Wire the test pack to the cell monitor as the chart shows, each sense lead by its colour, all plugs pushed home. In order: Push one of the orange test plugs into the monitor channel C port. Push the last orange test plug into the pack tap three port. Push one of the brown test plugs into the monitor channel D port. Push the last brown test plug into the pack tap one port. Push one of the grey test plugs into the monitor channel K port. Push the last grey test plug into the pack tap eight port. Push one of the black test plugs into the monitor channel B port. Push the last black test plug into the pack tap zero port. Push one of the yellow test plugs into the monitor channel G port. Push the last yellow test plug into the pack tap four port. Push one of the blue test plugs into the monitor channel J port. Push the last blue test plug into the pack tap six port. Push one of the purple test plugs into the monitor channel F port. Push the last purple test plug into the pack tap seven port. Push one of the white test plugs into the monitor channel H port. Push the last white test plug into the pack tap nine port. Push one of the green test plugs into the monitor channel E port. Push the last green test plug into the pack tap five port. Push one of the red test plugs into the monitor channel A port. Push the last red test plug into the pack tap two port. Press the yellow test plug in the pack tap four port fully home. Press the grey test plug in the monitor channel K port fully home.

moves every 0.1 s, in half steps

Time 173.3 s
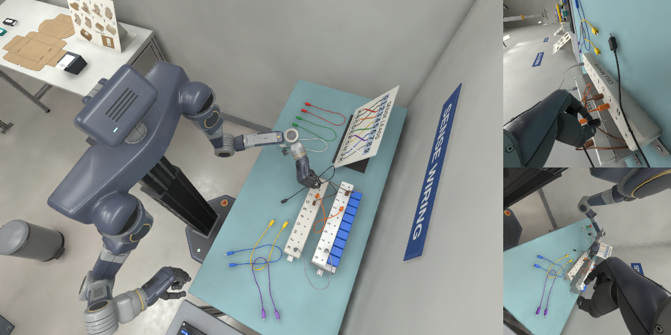C564 R426716255555582484527500596014t515526624i515568625m506543574r490540566l478539559e347728256 L541779357577550461545501589002t516467624i517445626m506455563r490457556l478458551e441758402

L506538500500496500500
L502516501t504481494i502519492
Lt504488496i501512495
Lt503490497i499510496
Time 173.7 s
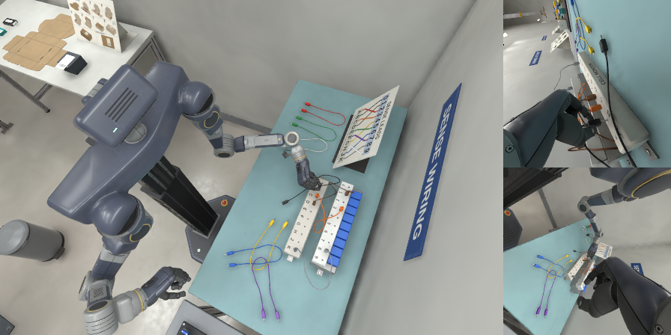C564 R426716255555582484527500596014t515526624i515568625m506543574r490540566l478539559e347728256 L542782357577550462544502590002t518467624i518444626m506455563r490457556l478458551e441758402

Li498511496
Li500511496
Lt501490497
L500498500
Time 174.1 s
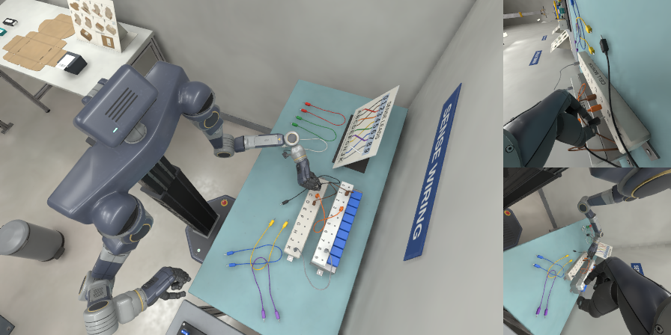C564 R426716255555582484527500596014t515526624i515568625m506543574r490540566l478539559e347728256 L542782357577551462544502590003t519467624i516444626m506455563r490457556l478458551e441758402

hold
L498498499
Lt500491497
hold
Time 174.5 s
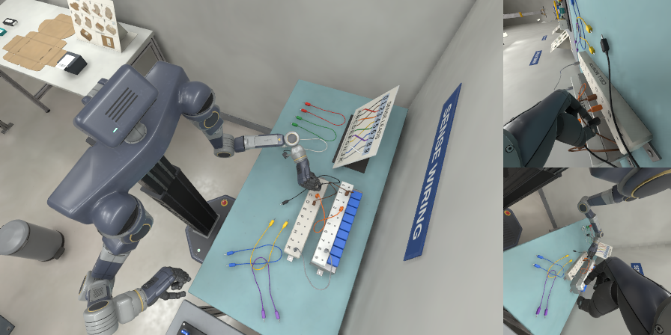C564 R426716255555582484527500596014t515526624i515568625m506543574r490540566l478539559e347728256 L542782356577551462544502590003t519467624i516444626m506455563r490457556l478458551e441758402

hold
L501500503505500493500
L501502503512500487500t499490497
L499502502514500486500
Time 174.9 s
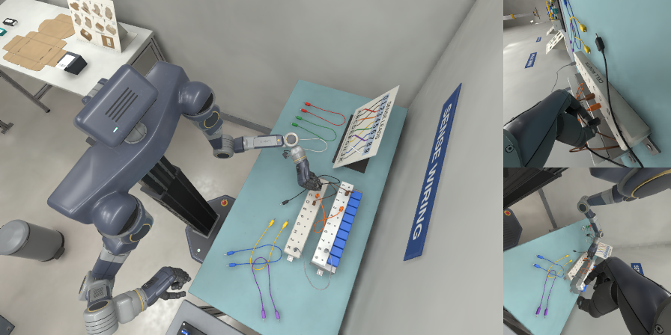C564 R426716255555582484527500596014t515526624i515568625m506543574r490540566l478539559e347728256 L542782357580548464544494590003t518467624i516444626m506455563r490457556l478458551e440758401

L499500502512500487500
L501500503507500492500
L499504502
L499506502
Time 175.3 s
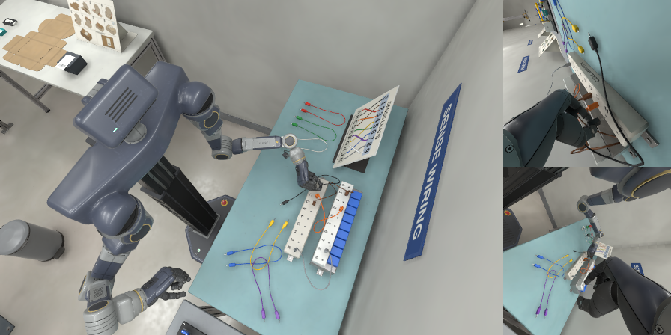C564 R426716255555582484527500596014t515526624i515568625m506543574r490540566l478539559e347728256 L542783357582546466543488589003t517467624i516444626m506455563r490457556l478458551e438759399

L499508502
L499508502
L498508504
L498508504t501488497i503513495
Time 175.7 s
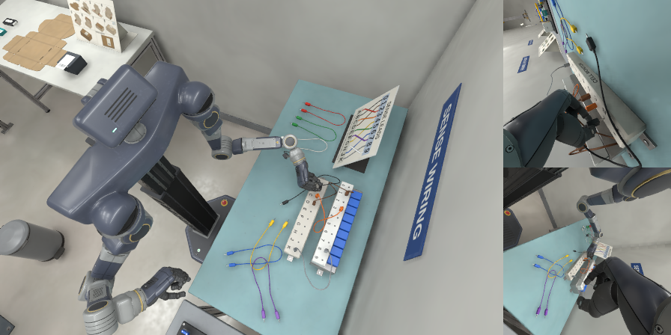C564 R425716255555582484527500596014t515526624i515568625m506543574r490540566l478539559e347728256 L542784357582545466543488589003t516467624i516444626m506455563r490457556l478458551e438758399

Lt502486496i503516494
Lt502484495i503518493
Lt503482494i503520491
L501504503t504479492i505523489
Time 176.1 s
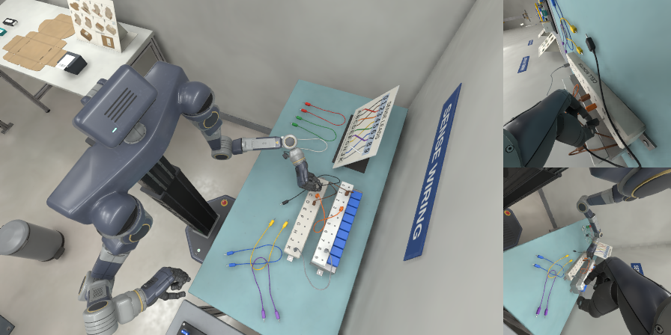C564 R425716255555582484527500596014t515526624i515568625m506543574r490540566l478539559e347728256 L542784357582545466543488589002t515466624i516444626m506455563r490457556l478458551e438759399

L501498503
L499494502
L498490504i504522490
L499488502t502485495i503516494
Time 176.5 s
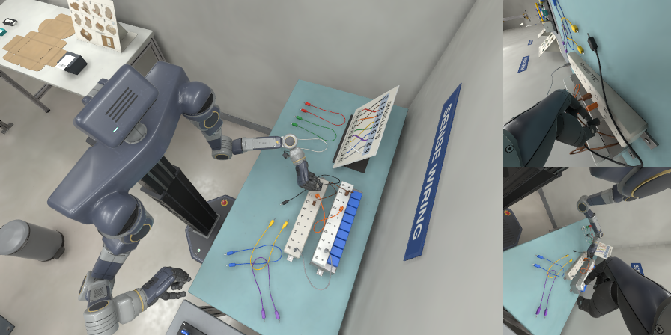C564 R426716255555582484527500596014t515526624i515568625m506543574r490540566l478539559e347728256 L542783357582546466543488589002t517467624i516445625m506455563r490457556l478458551e438759399

L499492502t501491498i502510497
L497496501i501511496
hold
Lt501490497
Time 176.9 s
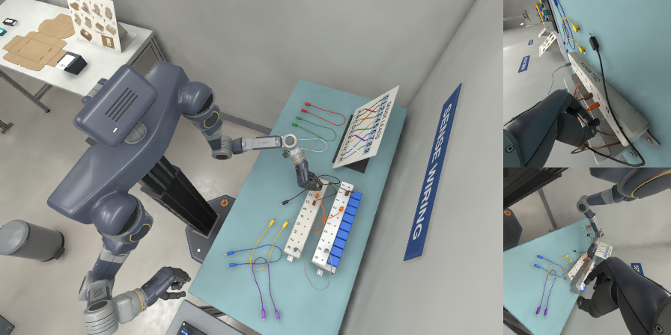C564 R426716255555582484527500596014t515526624i515568625m506543574r490540566l478539559e347728256 L542782357582546466543488589003t516468625i516445626m506455563r490457556l478458551e438759399

hold
hold
hold
hold
L498500504494500504500
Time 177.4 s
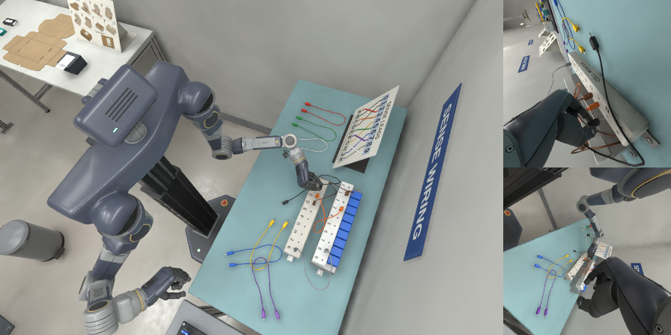C564 R426716255555582484527500596014t515526624i515568625m506543574r490540566l478539559e347728256 L542782357582546466543488589003t516468624i516445626m506455563r490457556l478458551e439759399

L498500504491500507500
L499502502491500505500
L499504502
L499506502
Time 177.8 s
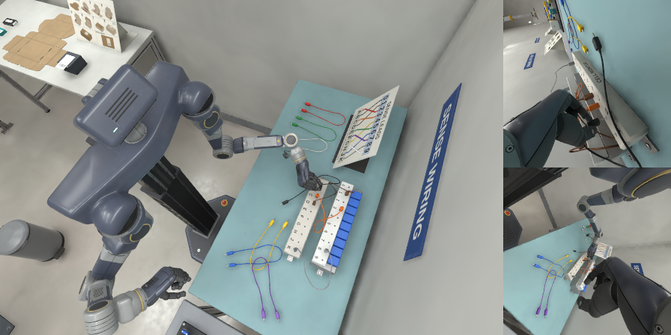C564 R426716255555582484527500596014t515526624i515568625m506543574r490540566l478539559e347728256 L542783357581547464544494590003t516468624i516445626m506455563r490457556l478458551e439758400

L497508501
L497508501
L498508504
hold
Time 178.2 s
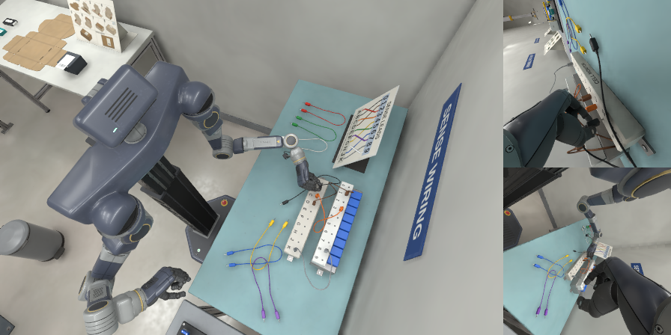C564 R426716255555582484527500596014t515526624i515568625m506543574r490540566l478539559e347728256 L542784357581547464544494590003t516468624i516445626m506455563r490457556l478458551e439758400

Lt502488497
Lt502486496i502514495
Lt502484495i503516494
L501504503t503479492i504521490
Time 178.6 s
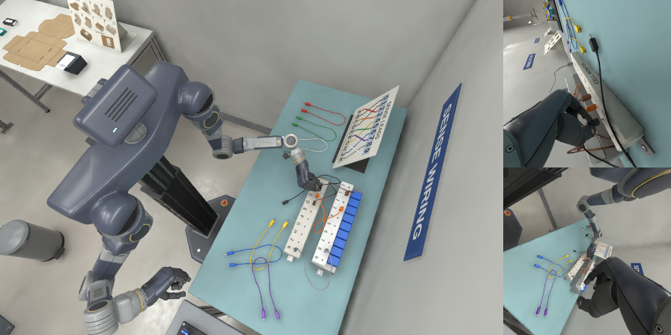C564 R426716255555582484527500596014t515526624i515568625m506543574r490540566l478539559e347728256 L542785357581547464544494590002t516467624i516444626m506455563r490457556l478458551e439758400

L504512506t504468485i506531482m500500501r500500501l500500501
L506520511t505464482i508536478
L505530513
L507536514m500500499r499500499
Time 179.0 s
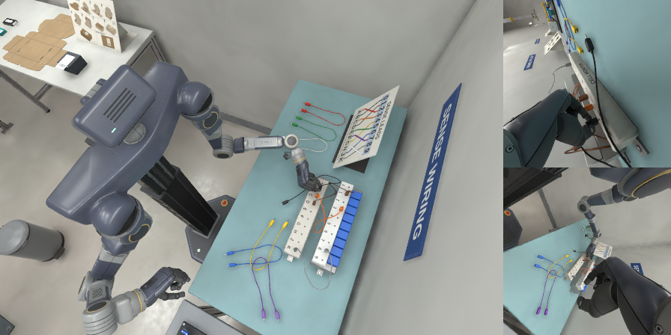C564 R425716255555582484527500596014t515526624i515568625m506543574r490540566l478539559e347728256 L543787357581546463544495590001t515465624i516444626m506455563r490457557l478458552e440758401

L507534514t504466482l500500499
hold
Lt504469484i508539477
hold
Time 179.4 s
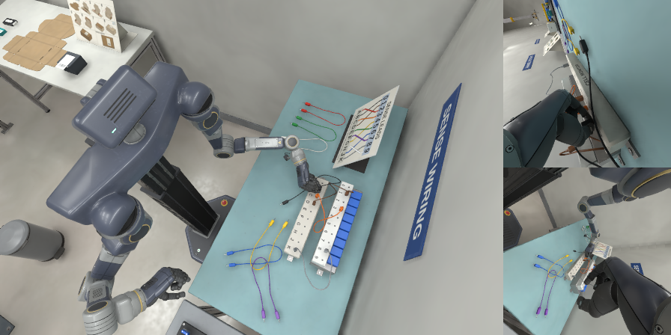C564 R425716255555582484527500596014t515526624i515568625m506543574r490540566l478539559e347728256 L543790358580546463544495589000t515462622i516441626m506455563r489457556l478458551e441758401

hold
L502504505t502484494i504522491
L499500502500500500500t500499500i500501500
L499500502t500501500i500498500
Lt500502500i500497500
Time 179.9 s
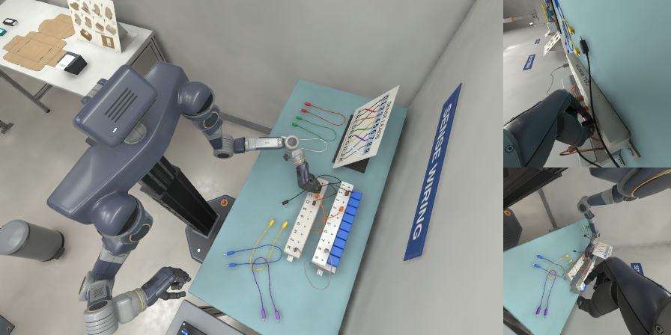C564 R426716256555582484527500596014t515526624i515568625m506543574r490540566l478539559e347728256 L543790358580546463544495589002t515464623i515439627m506455562r489457556l478458551e440758401

Lt500503499i500497499
Lt500506500i499495499m500500502r500501502l500501501
Lt500504501i499496499m500503504r501503503l501503503
Lt500503502i499499500m500500505r500502506l501501504
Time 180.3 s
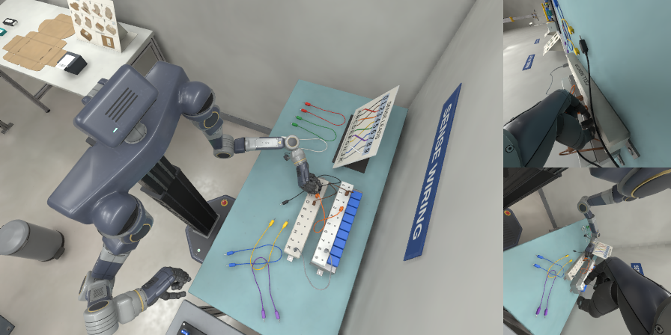C564 R426716255555582484527500596014t515526624i515568625m506543574r490540566l478539559e347728256 L543790358580547463544495590009t515469623i515434626m506456565r490459557l478460552e440758401

Li500501500m500502505r500501504l501501503
Li500502500m500500507l501500505
Lr500500502
Lm500499504r500500502l500500504
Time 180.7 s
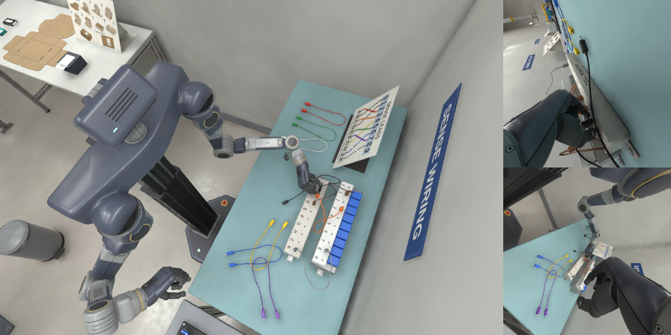C564 R426716255555582484527500596014t515526624i515568625m506543574r490540566l478539559e347728256 L543790358580547463544495589009t515470624i515435626m507457572r490460562l479461558e440758401

Lr500500502l500500502
Lr500500502
L492490503t500504500i500498500r500500502
L484472507r500500502
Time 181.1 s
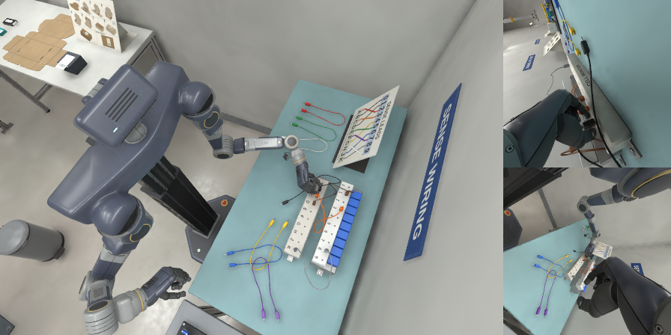C564 R426716255555582484527500596014t515526624i515568625m506543574r490540566l478539559e347728256 L542788358580547463545495589012t514472624i515434626m507457574r490460565l478461560e440758400

L477454510498498506500
L467438512497498514500
L465438512495498524500
L471450508494496530500
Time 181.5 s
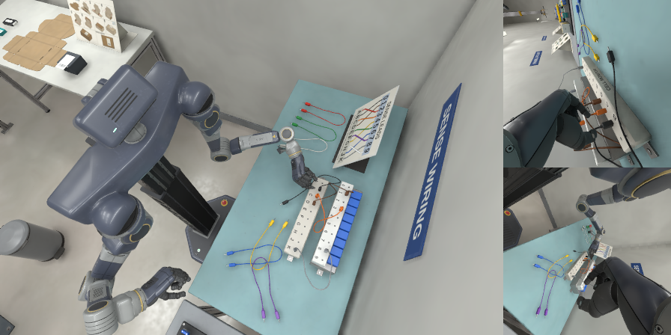C564 R425716255555582484527500596014t515526624i515568625m506543574r490540566l478539559e347728256 L535777360574555463543503590014t514474624i515433626m507456574r490460566l478461560e437759397

L477464504495494534500
L478474502496492537500
L478482500496492537500
L480490496496492535500e512496522
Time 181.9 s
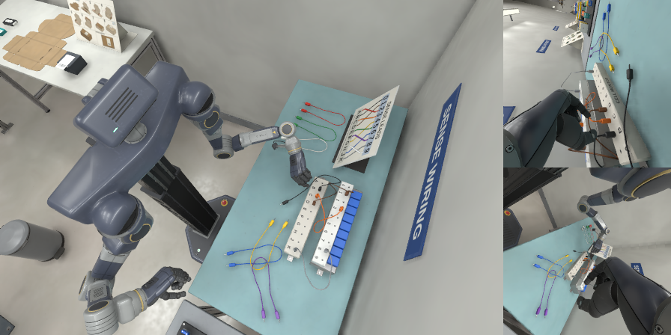C564 R426716255555582484527500596014t515526624i515568625m506543574r490540566l478539559e347728256 L530772360559573465535516592014t514474624i515433626m507456574r490460566l478461560e440758400

L481496494497490533500
L483500495498490536500
L483504493498490536500
L484510491501488535500
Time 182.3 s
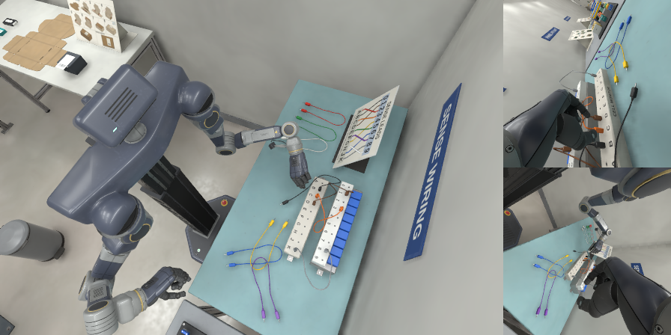C564 R426716255555582484527500596014t515526624i515568625m506543574r490540566l478539559e347728256 L526773358540586468522525594014t514474624i515433626m507456574r490460566l478461560e443758404

L487514490502486533500
L487514490502486533500
L487516490503486534500
L487518490503486534500
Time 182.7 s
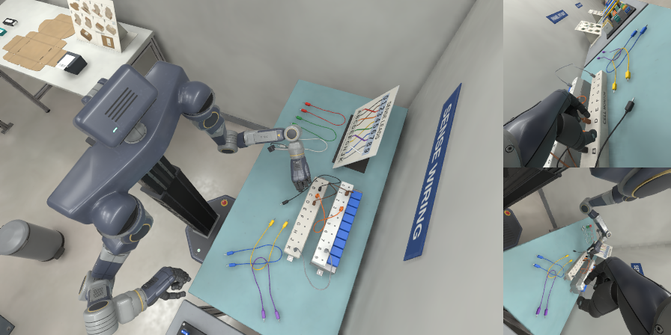C564 R426716255555582484527500596014t515526624i515568625m506543574r490540566l478539559e347728256 L522777356519595474505525597014t514474624i515433626m507456574r490460566l478461560e445757406

L487520490504484532500
L487520490504484532500
L489520491507484531500
L489522491507482531500
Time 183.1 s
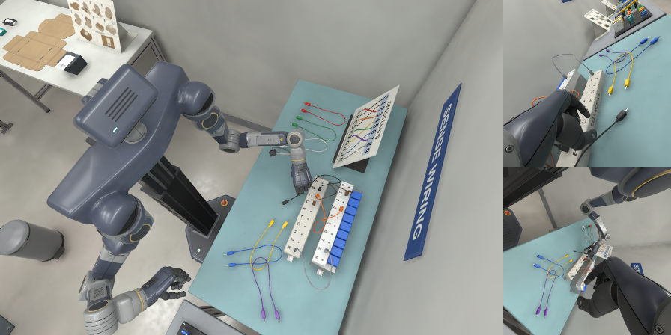C564 R426716255555582484527500596014t515526624i515568625m506543574r490540566l478539559e347728256 L519782354499598480487520597014t514474624i515433626m507456574r490460566l478461560e448757406

L490522492507480531500
L490522494508480529500
L490524494508480527500
L490524494508480527500
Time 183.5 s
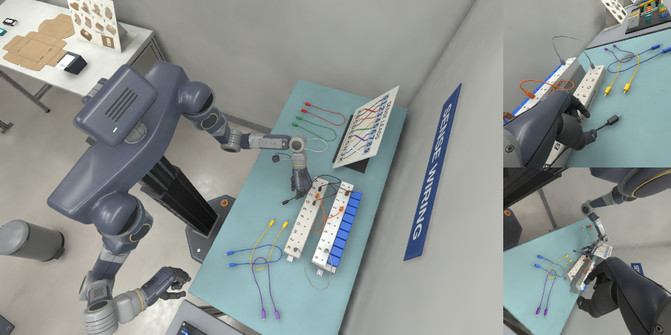C564 R426716255555582484527500596014t515526624i515568625m506543574r490540566l478539559e347728256 L516788352479597484469509595014t514474624i515433626m507456574r490460566l478461560e450756406

L493520495507482525500
L494516498508486518500
L496510500504490510500
hold
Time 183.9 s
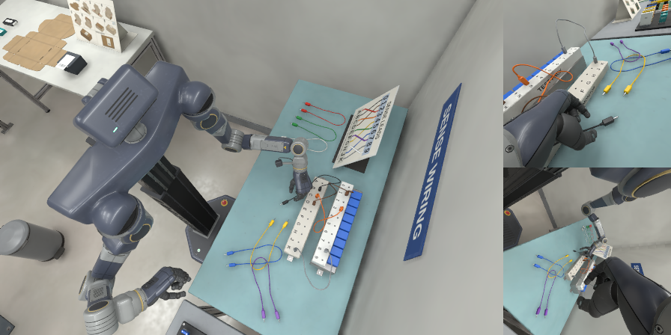C564 R426716255555582484527500596014t515526624i515568625m506543574r490540566l478539559e347728256 L515791351469594486459500591014t514474624i515433626m507456574r490460566l478461560e451756406

hold
L499500502500500500500
hold
hold
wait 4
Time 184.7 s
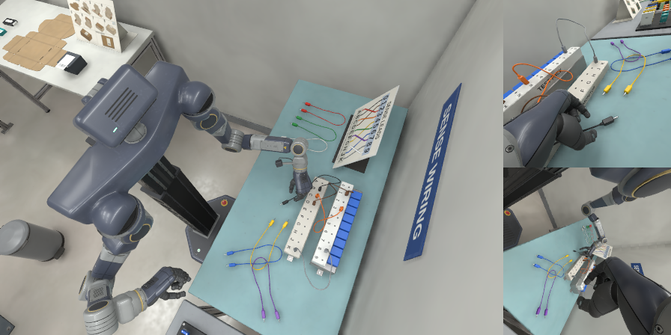C564 R426716255555582484527500596014t515526624i515568625m506543574r490540566l478539559e347728256 L515791351469594486459500591014t514474624i515433626m507456574r490460566l478461560e451756406

L488502497
L476506490
L467510486
L465518486
